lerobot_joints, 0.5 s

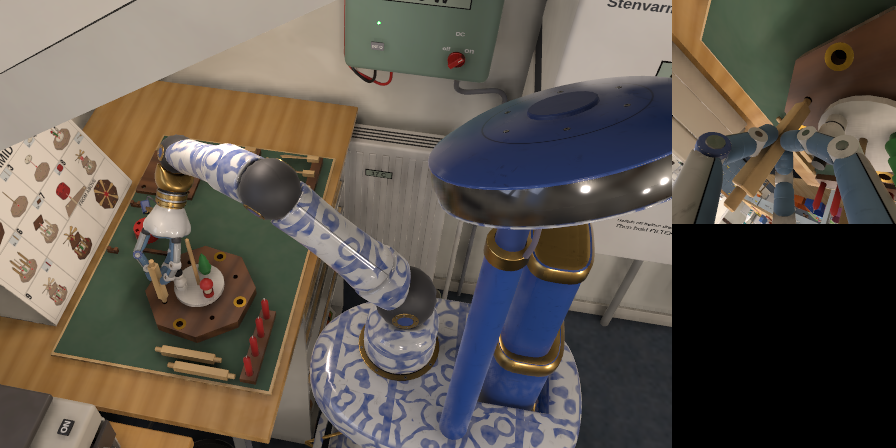R joints -7 38 -39 92 58 81 109, 552 -24 913, 10 58 -81, -92 -25 -29, 8, tips 0 -15 146, 5 2 141, -13 8 146. Torso joints 446. Base. Camera 52 721 2062, 12 -63 -77, -98 -19 0
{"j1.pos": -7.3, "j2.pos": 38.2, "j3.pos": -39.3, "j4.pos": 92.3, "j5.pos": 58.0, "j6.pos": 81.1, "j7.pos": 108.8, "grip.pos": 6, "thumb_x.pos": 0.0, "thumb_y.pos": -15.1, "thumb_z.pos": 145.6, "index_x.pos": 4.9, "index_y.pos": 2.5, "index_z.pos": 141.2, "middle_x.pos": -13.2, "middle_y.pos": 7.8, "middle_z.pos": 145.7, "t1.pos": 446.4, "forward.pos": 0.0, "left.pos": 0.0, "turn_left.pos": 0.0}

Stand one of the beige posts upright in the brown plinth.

{"j1.pos": -7.2, "j2.pos": 39.0, "j3.pos": -38.8, "j4.pos": 92.9, "j5.pos": 58.5, "j6.pos": 80.2, "j7.pos": 107.9, "grip.pos": 0, "thumb_x.pos": -1.0, "thumb_y.pos": -3.1, "thumb_z.pos": 138.6, "index_x.pos": 3.9, "index_y.pos": 0.5, "index_z.pos": 140.2, "middle_x.pos": -1.2, "middle_y.pos": -6.2, "middle_z.pos": 136.7, "t1.pos": 446.4, "forward.pos": 0.2, "left.pos": -0.2, "turn_left.pos": 0.0}
